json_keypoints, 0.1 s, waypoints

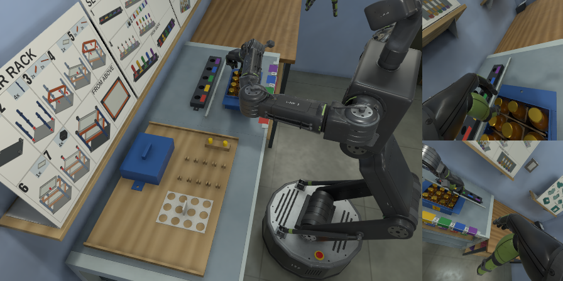R 314 -374 1167, 0 0 -100, 100 0 0, 96, tips 15 -12 123, 21 106 124, 4 106 125, -13 107 122, -28 104 102. L 574 -135 936, 10 -11 -99, -86 49 -14, 24, tips 15 -28 124, 23 -66 125, 6 -68 125, -10 -40 66, -22 -39 59. Base. Camera 112 956 1778, 32 -58 -75, -88 -48 0
{"right": {"points": [314.3, -374.1, 1286.6, 256.2, -373.9, 1166.6, 372.2, -373.8, 1166.5], "thumb": [14.9, -12.0, 123.1], "index": [21.1, 105.6, 124.2], "middle": [4.0, 106.3, 125.3], "ring": [-12.5, 106.7, 121.6], "little": [-28.1, 104.3, 102.2]}, "left": {"points": [561.8, -121.7, 1054.5, 554.6, -123.8, 932.7, 592.7, -145.4, 938.9], "thumb": [15.3, -27.9, 124.2], "index": [23.4, -66.0, 125.4], "middle": [6.0, -68.2, 125.0], "ring": [-9.6, -40.4, 66.3], "little": [-21.7, -38.6, 59.1]}, "base": [0.0, 0.0, 0.000]}

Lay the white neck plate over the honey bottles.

{"right": {"points": [314.0, -373.5, 1287.0, 256.0, -373.5, 1167.0, 372.0, -373.4, 1167.0]}, "left": {"points": [559.7, -110.2, 1076.6, 553.9, -112.5, 955.0, 588.5, -132.3, 960.4], "thumb": [15.2, -30.7, 124.2], "index": [23.4, -63.2, 125.4], "middle": [6.0, -64.9, 125.0], "ring": [-9.6, -40.4, 66.5], "little": [-21.6, -38.6, 59.2]}, "base": [-0.2, 0.0, 0.000]}
